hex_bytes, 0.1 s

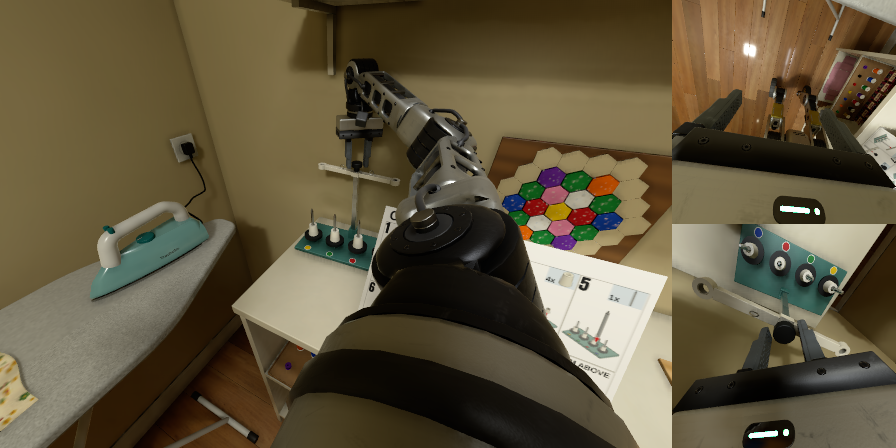R 58 263 657, 0 100 0, -98 0 -20, 37. L -334 225 -98, 0 100 0, 41 0 91, 110. Base. Head -66 35. Camera 536, 0 58 81, 100 0 0

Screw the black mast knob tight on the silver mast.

8008008007FF7FF7F1FF6800800800800800800000800800800800800
